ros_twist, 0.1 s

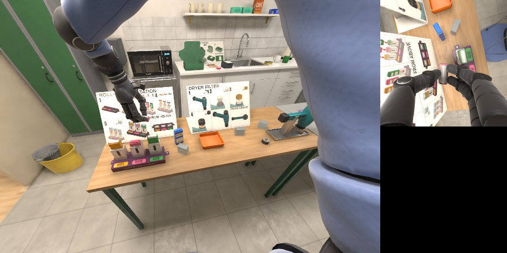R 661 135 225, 11 -21 -97, -96 23 -16, 11, tips 0 -17 175, 15 15 177, -15 18 178. Base. Head -8 39. Camera 140 -14 559, 77 -11 -63, -15 -99 0

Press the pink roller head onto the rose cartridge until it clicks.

twist: {linear: {x: -0.145, y: 0.124, z: -0.098}, angular: {x: -0.22, y: 0.24, z: 0.69}}
gripper: {position: 0.000}
thumb: {thumb_x: 0.000, thumb_y: 0.000, thumb_z: 0.000}
index: {index_x: 0.000, index_y: 0.000, index_z: 0.000}
middle: {middle_x: 0.000, middle_y: 0.000, middle_z: 0.000}
cmd_vel: {linear: {x: 0.000, y: 0.000}, angular: {z: 0.00}}
head: {pan: 0.00, tilt: 0.00}
